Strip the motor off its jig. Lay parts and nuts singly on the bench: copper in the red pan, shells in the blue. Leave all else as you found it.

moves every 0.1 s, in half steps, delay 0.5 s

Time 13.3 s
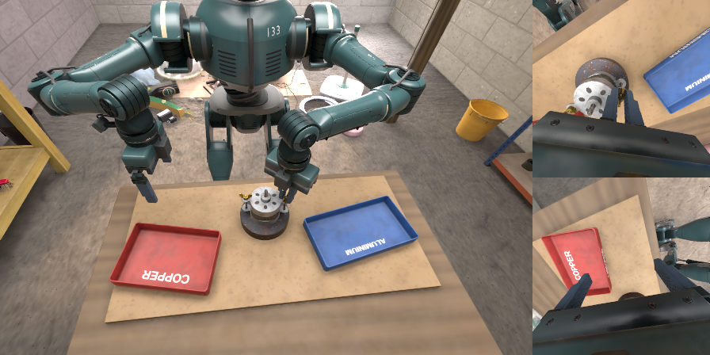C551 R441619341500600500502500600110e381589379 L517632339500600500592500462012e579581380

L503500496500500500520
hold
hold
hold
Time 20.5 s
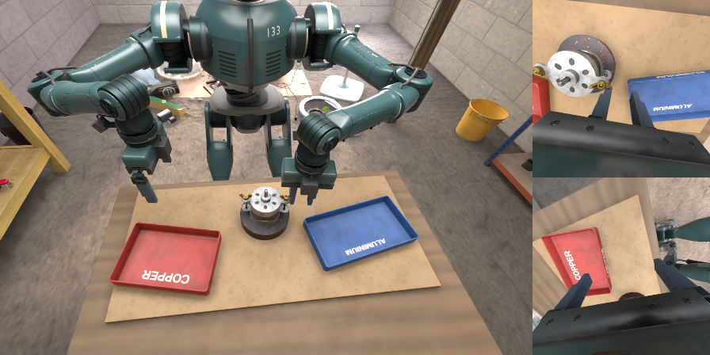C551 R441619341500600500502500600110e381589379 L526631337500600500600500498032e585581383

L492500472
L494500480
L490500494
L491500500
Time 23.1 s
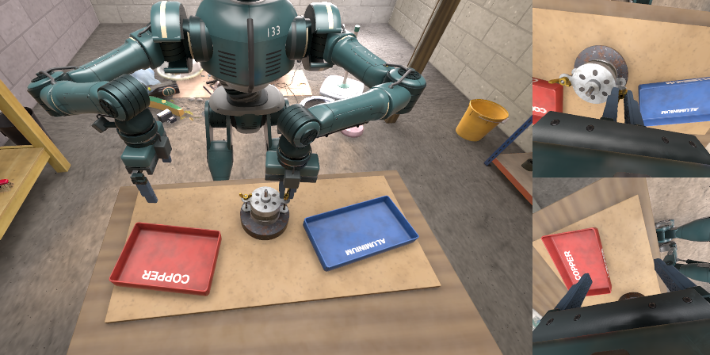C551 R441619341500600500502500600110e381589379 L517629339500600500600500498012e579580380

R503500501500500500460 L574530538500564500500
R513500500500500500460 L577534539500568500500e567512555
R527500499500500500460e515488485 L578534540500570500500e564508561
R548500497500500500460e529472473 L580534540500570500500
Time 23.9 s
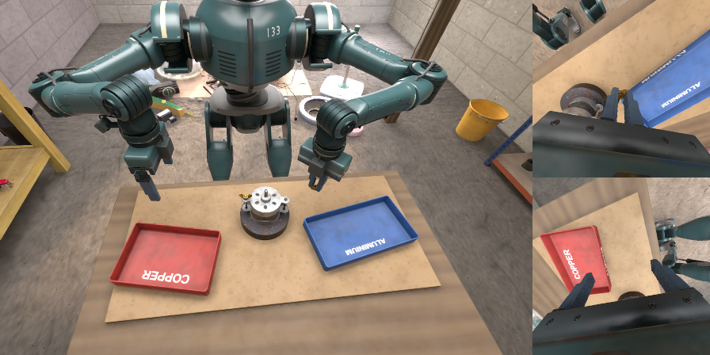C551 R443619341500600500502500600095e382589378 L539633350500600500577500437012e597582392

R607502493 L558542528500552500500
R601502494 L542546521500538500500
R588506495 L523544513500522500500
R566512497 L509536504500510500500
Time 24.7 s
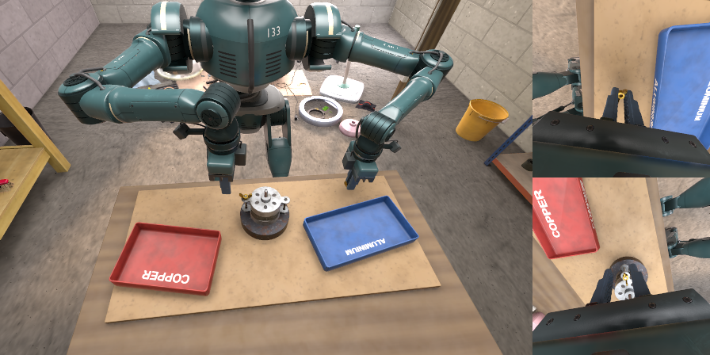C551 R485620338499600500503500600030e415580361 L568652364500600500499500400012e617587420

hold
L500504500
hold
hold
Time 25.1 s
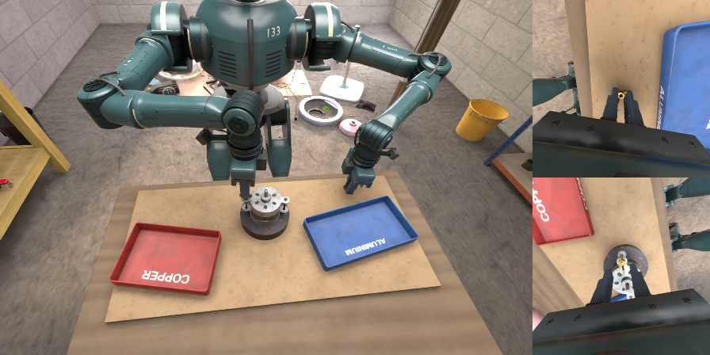C551 R491623338500600500503500600030e421581360 L569656364500600500498500400012e617588420

L500504500500500500513
hold
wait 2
R498504501 L500492500
R498512501 L500480500
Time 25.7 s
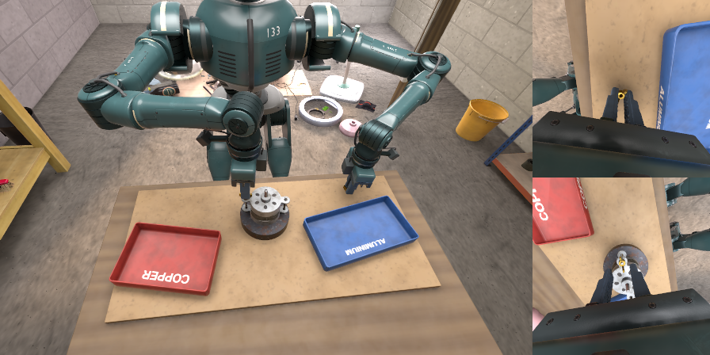C551 R491624338500600500503500600030e421581360 L569656364500600500498500400013e617588420

R499522503 L500468500
R497532504 L500456500
R496532502500498500500 L500456500
R498522501 L500464500
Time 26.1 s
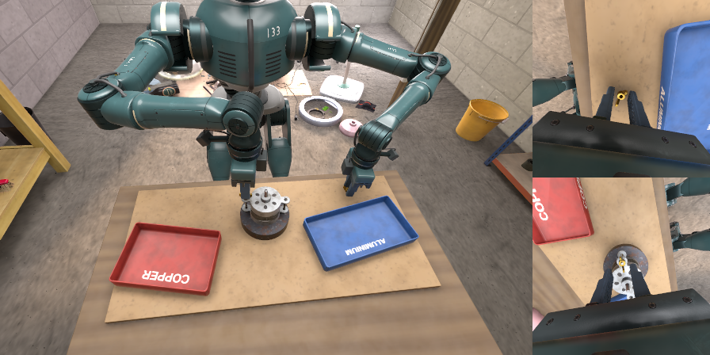C551 R491624338500600500503500600030e420582360 L569656364500600500498500400025e617588420

R501512502 L500478500
R500506500 L500490500
L500498500
R500500500
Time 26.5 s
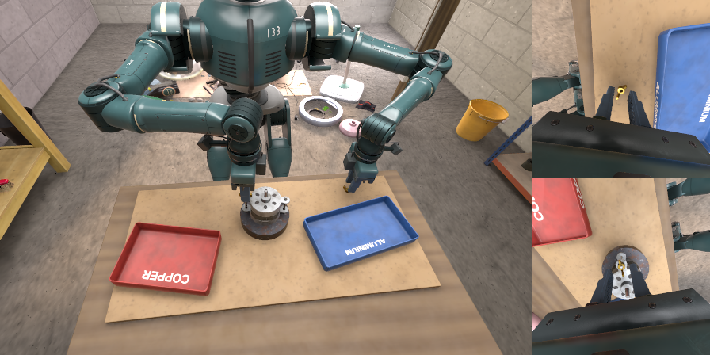C551 R491628339500600500503500600030e420584360 L569650364500600500498500400025e617587421

R500500500500500500470
hold
hold
hold
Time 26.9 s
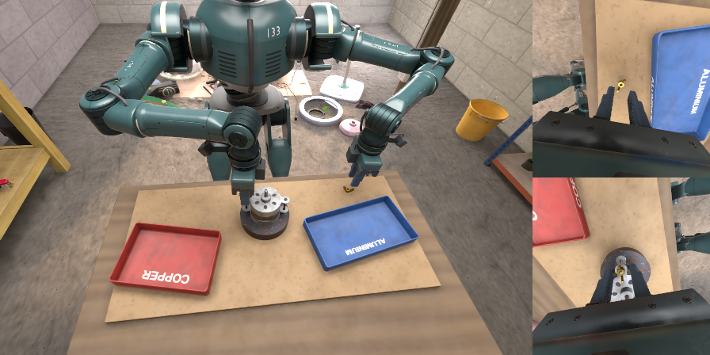C551 R491632339500600500502500600030e419586360 L569644364500600500498500400025e617585421

hold
hold
hold
hold
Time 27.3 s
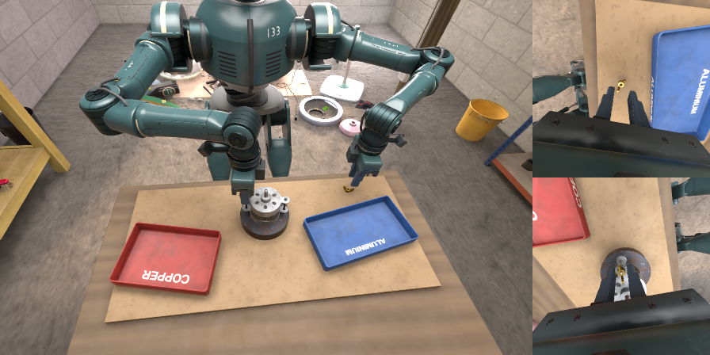C551 R491632339500600500502500600014e419586360 L569644364500600500498500400025e617585421

R500498500500480500500
R500498500500454500500
R500500500500426500500
R500500500500408500500
R500500500500400500500
R500500500500398500500
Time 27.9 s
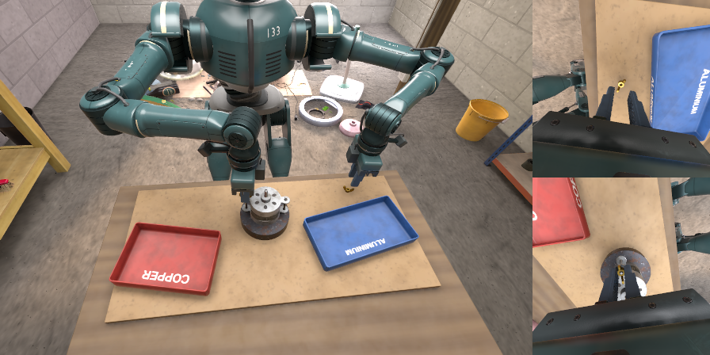C551 R491632339500600500500500600012e419586360 L569644364500600500498500400025e617585421

R500500500500396500500
R500500500500400500500
R501500502500420500500
R500500500500444500500
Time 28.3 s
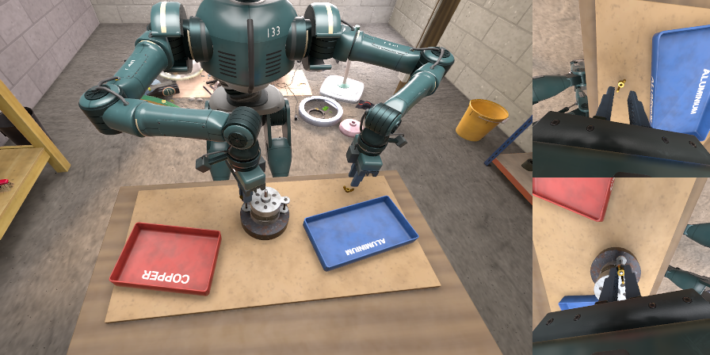C551 R491632338500600500436500577012e419585360 L569644364500600500498500400025e617585421

R500500500500468500500
hold
hold
R500500500500500500520
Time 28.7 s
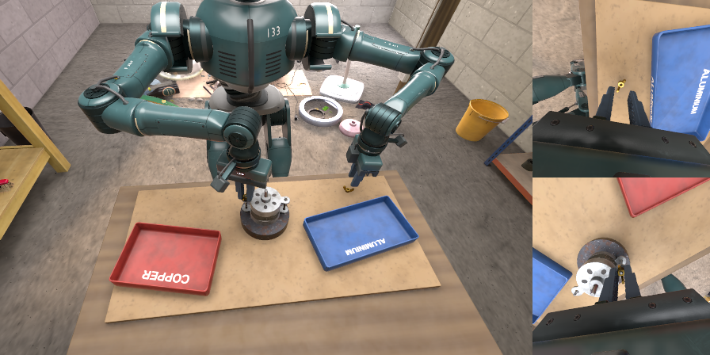C551 R491632338500600500401500516012e419584360 L569644364500600500498500400025e617585421

hold
hold
hold
R499500503
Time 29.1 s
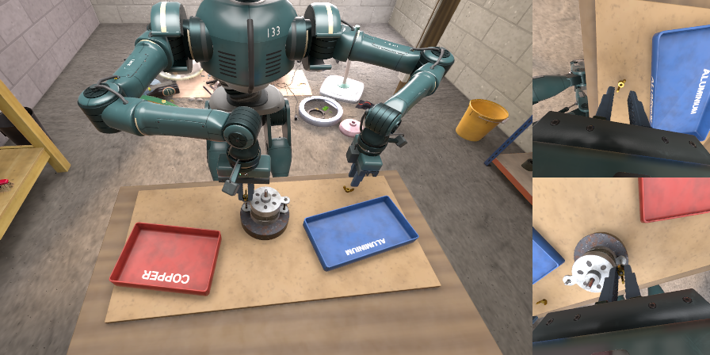C551 R491632338500600500400500502012e419584360 L569644364500600500498500400025e617585421

R494500514
R486500525
R477500526
R471500518
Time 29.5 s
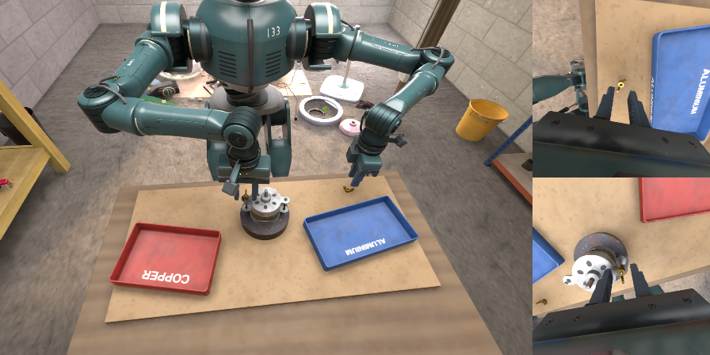C551 R491632338500600500400500502032e419584360 L569644364500600500498500400025e617585421

R468500503
R468500487
R478500462
R494500445
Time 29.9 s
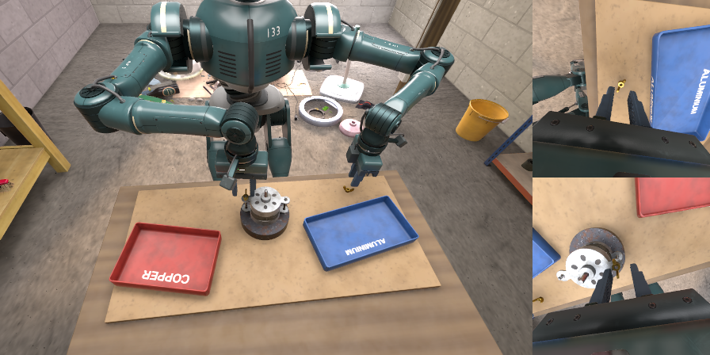C551 R488632343500600499400500502032e415584361 L569644364500600500498500400025e617585421

R513500452
R528500476
R535498498
R534498514500500500500
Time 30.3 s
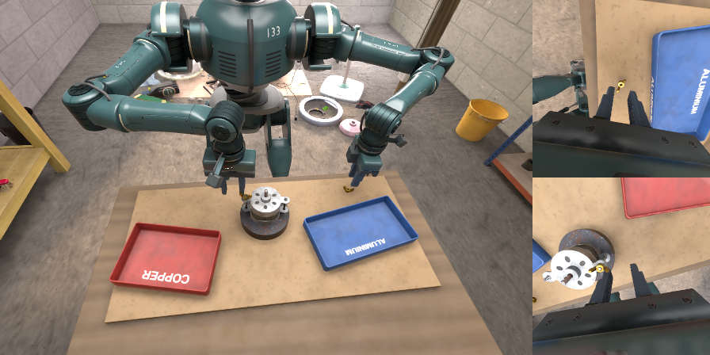C551 R482632340501600500400501502032e410585362 L569644364500600500498500400025e617585421

R521498536
R504500554
R487500548
R473500526
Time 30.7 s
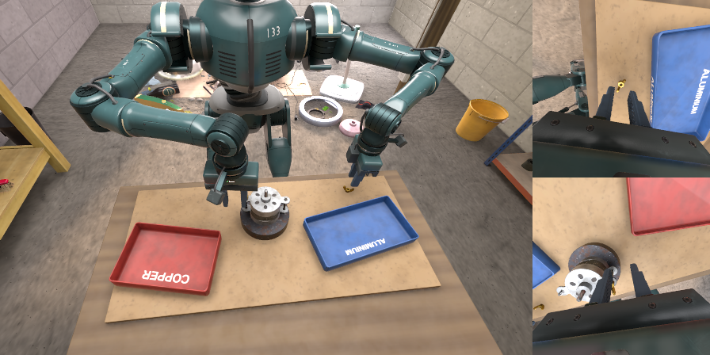C551 R485631333500600500400500502032e415584361 L569644364500600500498500400025e617585421

R466500504
R466500486
R478500462
R495500444
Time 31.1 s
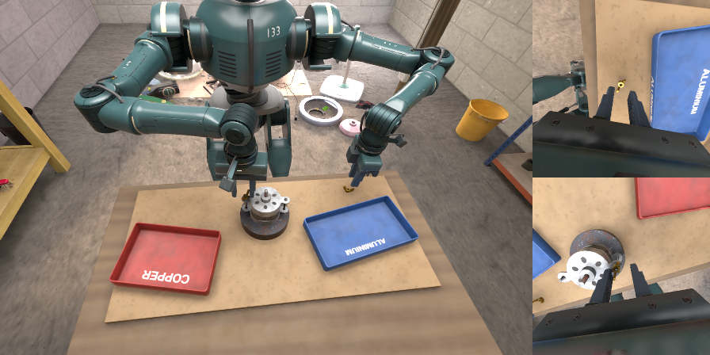C551 R488631343500600500400500502032e415584361 L569644364500600500498500400025e617585421

R514500454
R528500476
R534498496
R532498510
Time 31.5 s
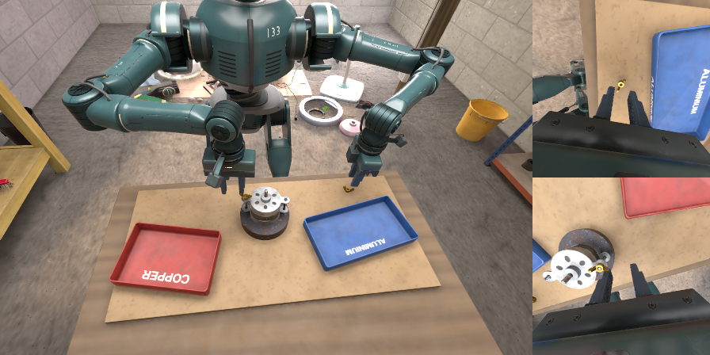C551 R482631340500600500400500502032e410585362 L569644364500600500498500400025e617585421

R521500523
R507500530
R500500521
R499500507
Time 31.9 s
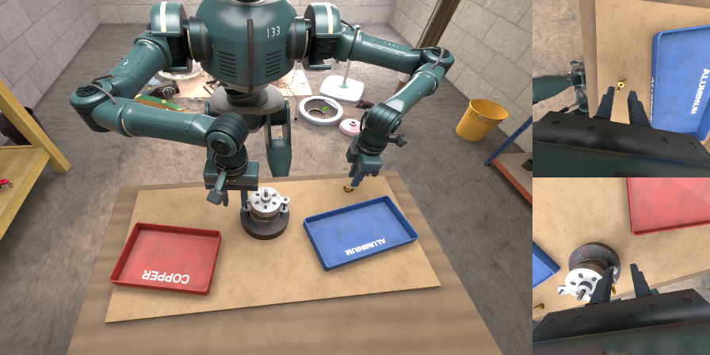C551 R485631333500600500400500502032e415584361 L569644364500600500498500400025e617585421

hold
hold
R500500513
R499500528
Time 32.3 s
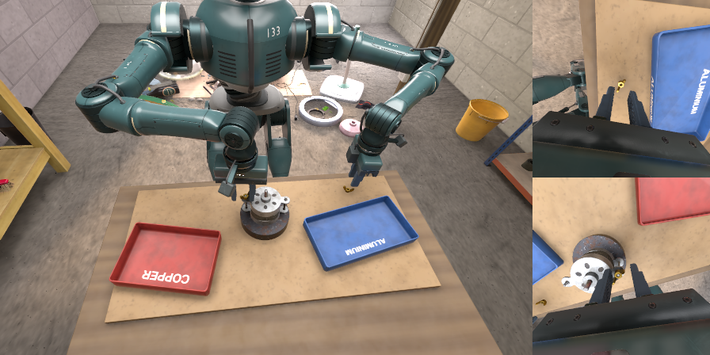C551 R489631338500600500400500502032e418584360 L569644364500600500498500400025e617585421

R485500528
R472500519
R466500504
R467500485
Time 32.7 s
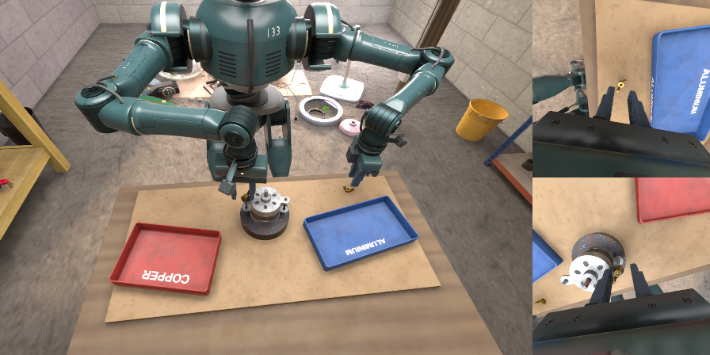C551 R489631339500600500400500502032e418584360 L569644364500600500498500400025e617585421

R480500461
R495500444
R514500454
R530500475
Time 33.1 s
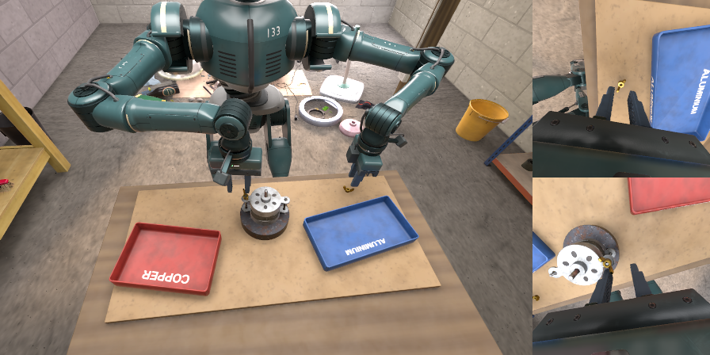C551 R485631344500600500400500502032e413585361 L569644364500600500498500400025e617585421

R534498496
R532498513
R520500537
R505500556
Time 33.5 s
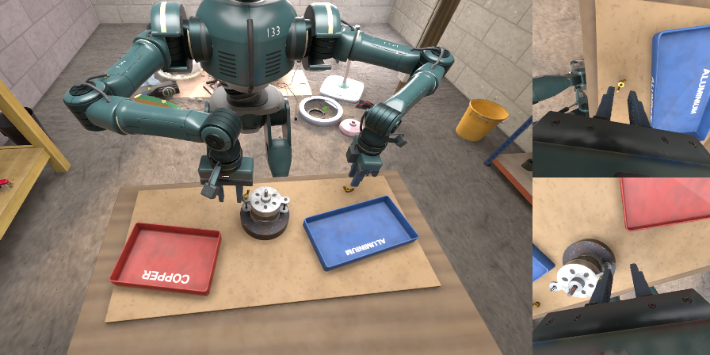C551 R483631334500600500400500502032e413584361 L569644364500600500498500400025e617585421

R487500548
R472500524
R466500504
R468500487
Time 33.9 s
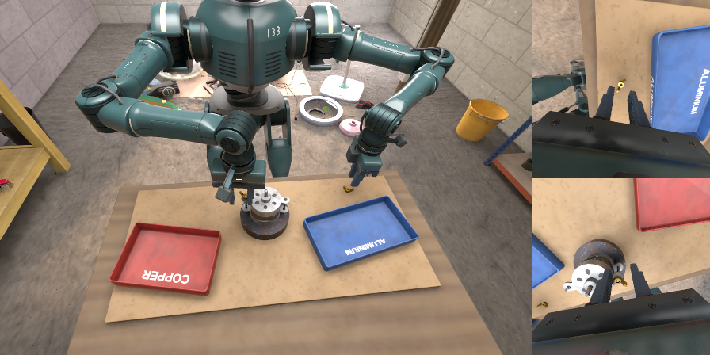C551 R489631336500600500400500502032e418584360 L569644364500600500498500400025e617585421

R480500461
R495500444
R513500452
R528500476
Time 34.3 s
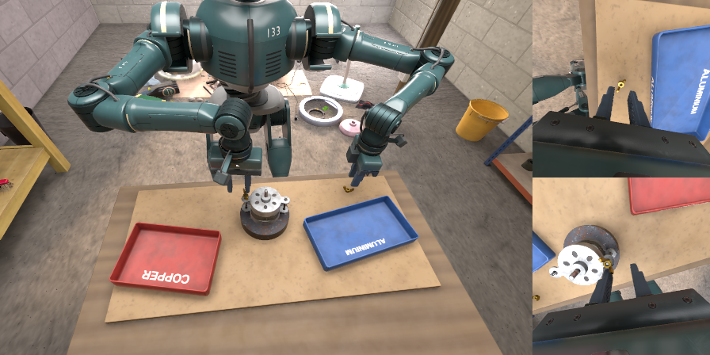C551 R484631343500600500400500502032e412585362 L569644364500600500498500400025e617585421

R532498497
R532498513
R520500537
R505500556
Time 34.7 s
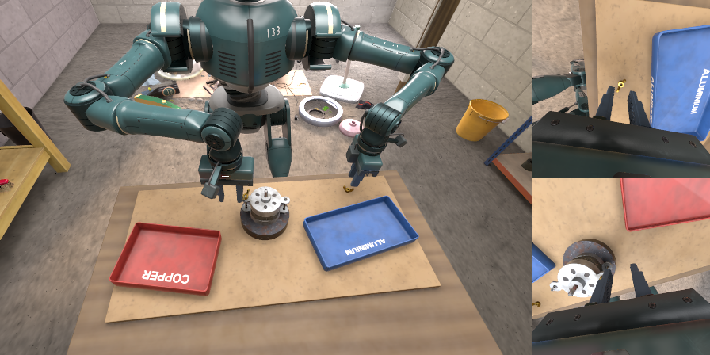C551 R482631335500600500400500502032e412584362 L569644364500600500498500400025e617585421

R486500546
R472500524
R466500504
R468500487
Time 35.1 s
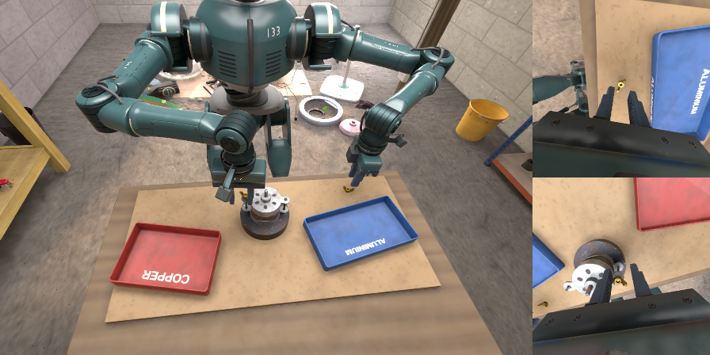C551 R489631336500600500400500502032e418584360 L569644364500600500498500400025e617585421

R480500463
R495500444
R514500454
R528500476
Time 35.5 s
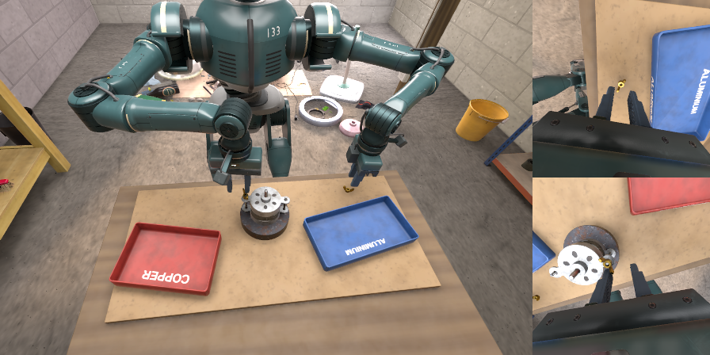C551 R485631344500600500400500502032e413585361 L569644364500600500498500400025e617585421

R534498496
R533500512
R519500524
R506500529
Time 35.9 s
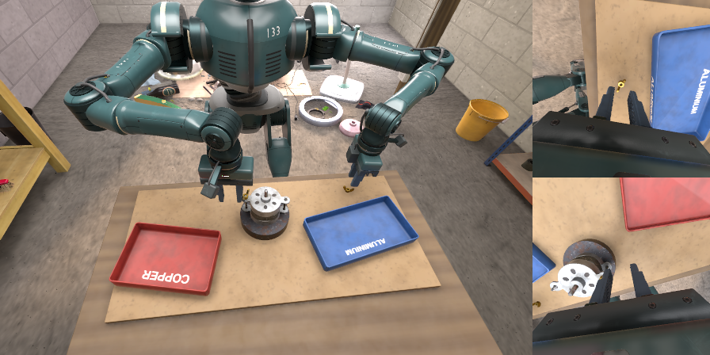C551 R483631334500600500400500502032e413584361 L569644364500600500498500400025e617585421

R506500520
R510500506
R509500500
hold
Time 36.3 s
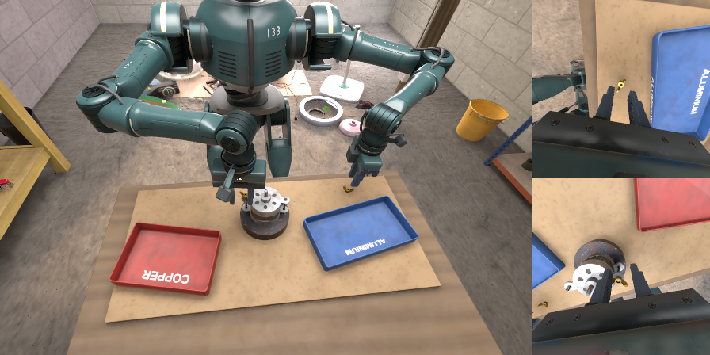C551 R489631335500600500400500502032e418584360 L569644364500600500498500400025e617585421

hold
R498500501500500500468
hold
R500500500
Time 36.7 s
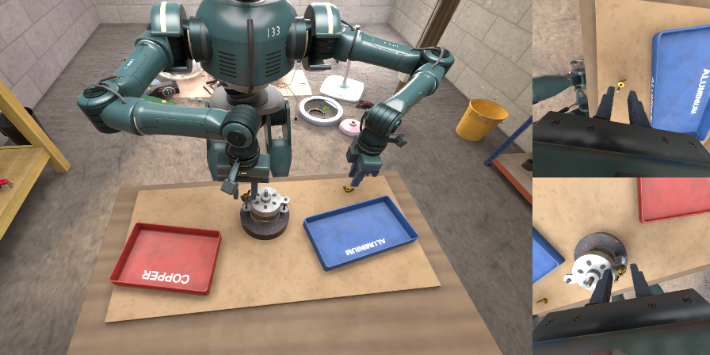C551 R491630338500600500400500502032e419584360 L569644364500600500498500400025e617585421

hold
hold
hold
hold
R500496500
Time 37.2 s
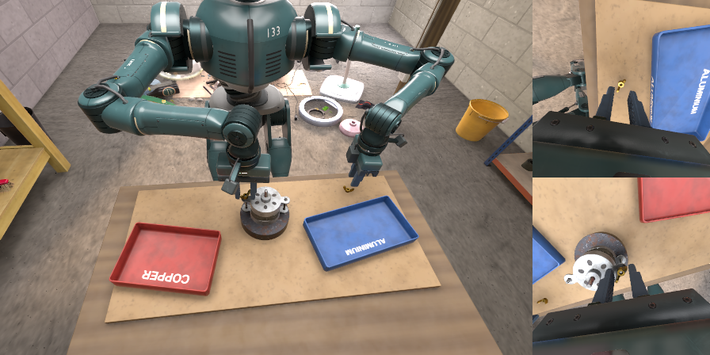C551 R490630338500600500400500502017e419584360 L569644364500600500498500400025e617585421

R500494500
hold
R500498500
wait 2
R500492500
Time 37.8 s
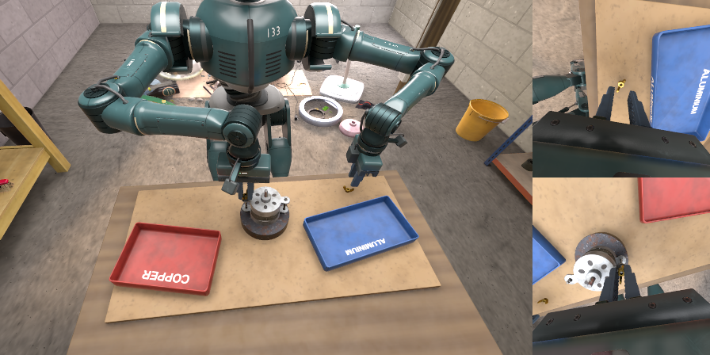C551 R491630338500600500400500502012e419584360 L569644364500600500498500400025e617585421

R498486501
R489484501500502500500
R479484502500504500500
R459494504500506500500
R438506503500510500500 L497498499500500500540
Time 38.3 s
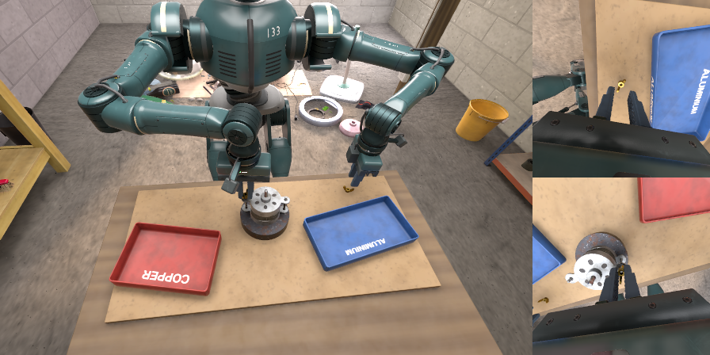C551 R491629338500600500400500502012e419584360 L569644364500600500498500400025e617585421

R423520504500512500500 L491492496500500500540
R412528505501514502500 L479484491500500500540
R407532508503514501500 L460472485500500500540
R407534508502514499500 L445460477502500499540
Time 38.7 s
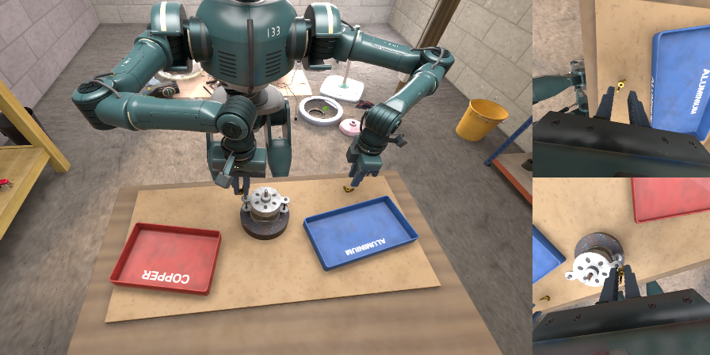C551 R485626339500600500400500504012e414582361 L569644364500600500498500400025e617585421

R406534506500514500500 L431450471502500499540e465480433
R408534505501514502500 L421444469500500500534e456474426
R409532507501514502500 L417446467e448474428
R407534508500514500500 L413452464
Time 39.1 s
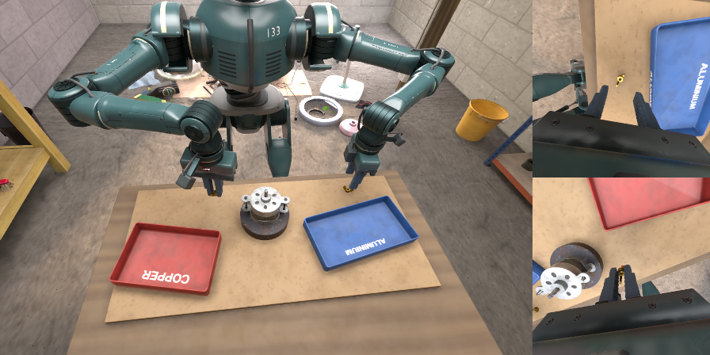C551 R469631340500600500401500514012e402585365 L565642363500600500498500400050e617585419

R415536506500512500500 L411464463
R430540505500510500500 L405478462
R452544503500508500500 L404492460
R470544502 L404498460
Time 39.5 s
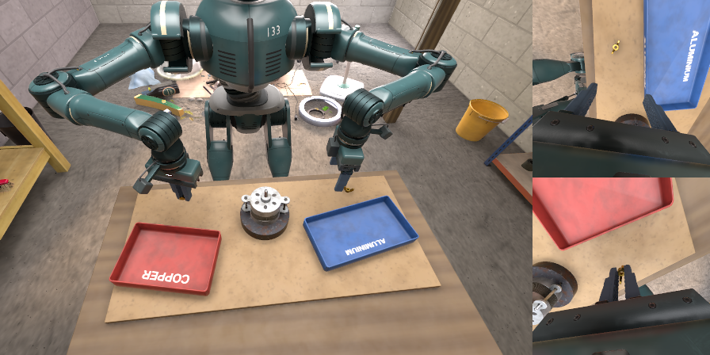C551 R446639342500600500403500526012e381588379 L547629355500600500498500400090e606579401

R485538501 L408502462
R496530500 L417506467
R502518499 L437510474
R502508499 L457512482
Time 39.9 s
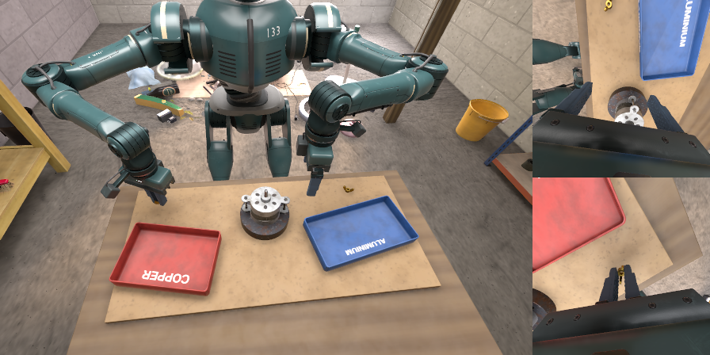C551 R431647343500600500406500533012e372589388 L529623348500600500498500400097e594577389

R500502500 L479510491
L491508496
L499506498
hold
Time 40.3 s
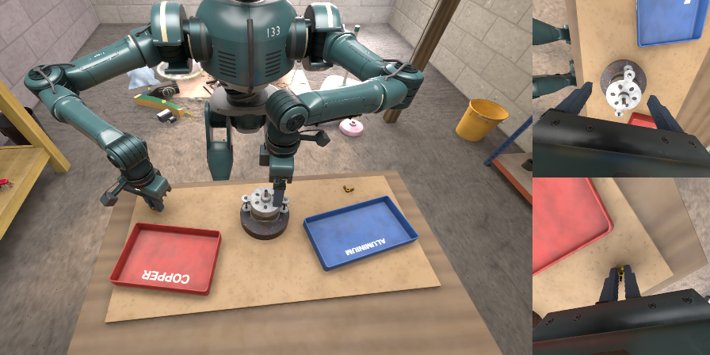C551 R428655343500600500406500534012e370592390 L509624340500600500498500400097e575576378

hold
hold
R500502500500500500513
hold
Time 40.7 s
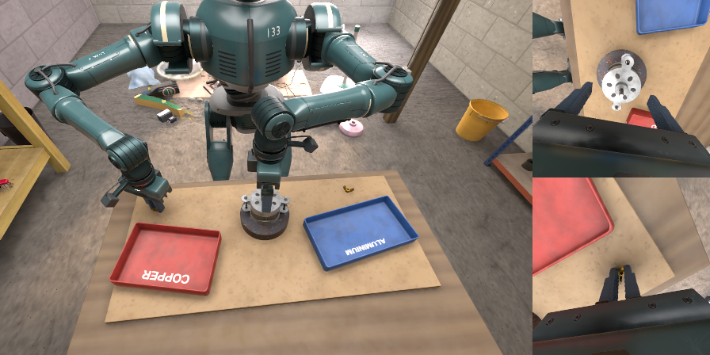C551 R428655343500600500406500534012e370592390 L505626338500600500498500400097e569577376

R500502500
hold
R500494500 L500504500
R500482500 L500514500
R500468500 L500530500
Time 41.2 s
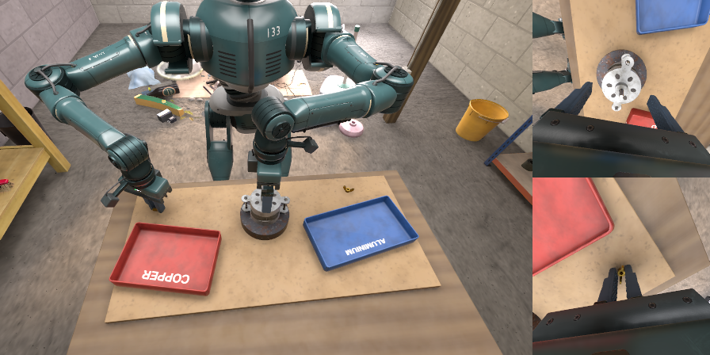C551 R428655343500600500406500534023e370592390 L505626338500600500498500400097e569578376

R500456500e497478499 L500542500
R500456500 L499542498
R500464500 L499532498
R500476500 L500518500
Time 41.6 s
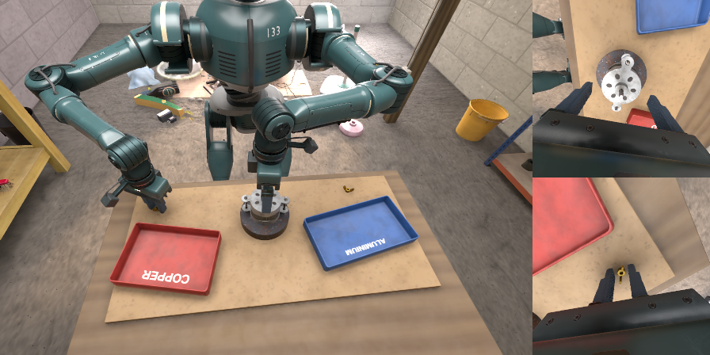C551 R428654343500600500406500534025e370592390 L505628338500600500498500400097e569578376

hold
L500502500
L500500500500500500460
L500500500500500500460
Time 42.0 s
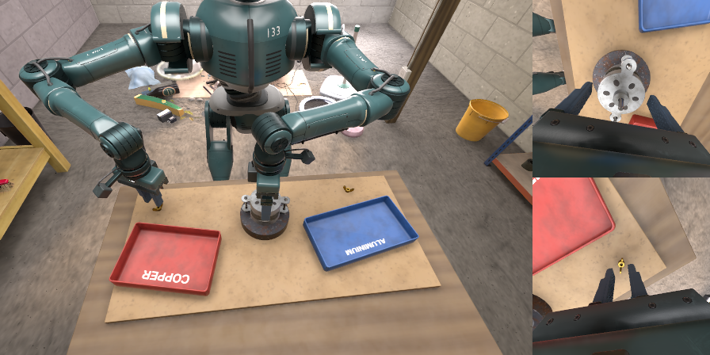C551 R428646343500600500406500534025e370588390 L505635338500600500498500400097e569582376

L500500500500500500460
L500500500500500500460
L500500500500500500490
L500500500500500500490
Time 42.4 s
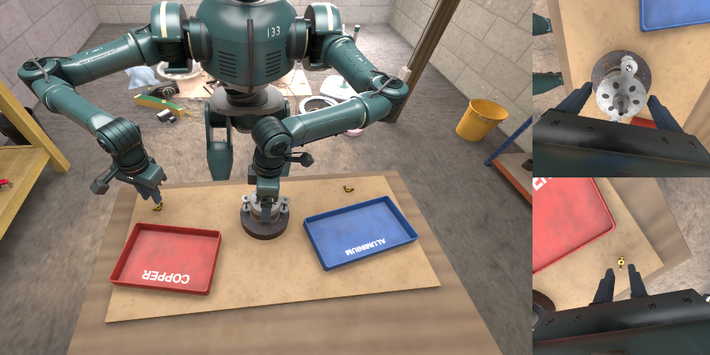C551 R428643343500600500406500534025e370587390 L505637338500600500498500400097e569583376

L500500500500500500490
hold
hold
hold
